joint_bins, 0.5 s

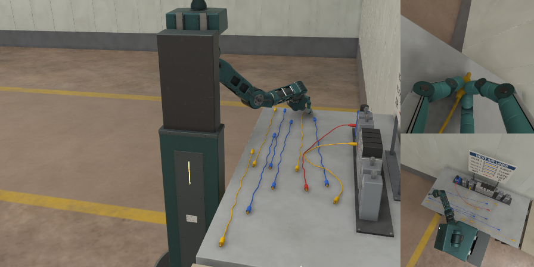R joints 45 39 55 42 -74 27, 620 -398 33, 70 -45 -56, -23 -88 41, 6, tips 0 -15 152, 3 2 147, -13 8 152. Torso joints 663. Base. Camera -1620 -495 874, 87 27 -40, 28 -96 -4

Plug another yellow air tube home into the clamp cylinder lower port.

138 91 228 94 111 209 0 128 130 127 126 127 127 130 127 126 128 128 128 128
